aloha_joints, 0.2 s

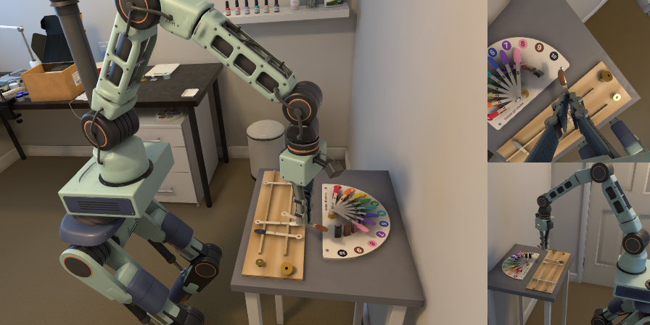R joints 17 31 5 98 -4 51 16, 524 -117 90, 0 -1 -100, -45 -90 1, 7. Torso joints 294. Base. Camera 549 -745 648, -20 82 -54, 98 17 -10
[0.301, 0.533, 0.093, 1.712, -0.068, 0.897, 0.284, 0.05, 0.294, 0.000, 0.000, 0.000]

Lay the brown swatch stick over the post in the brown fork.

[0.204, 0.617, 0.051, 1.565, -0.046, 0.947, 0.635, 0.00, 0.293, 0.000, 0.000, 0.000]
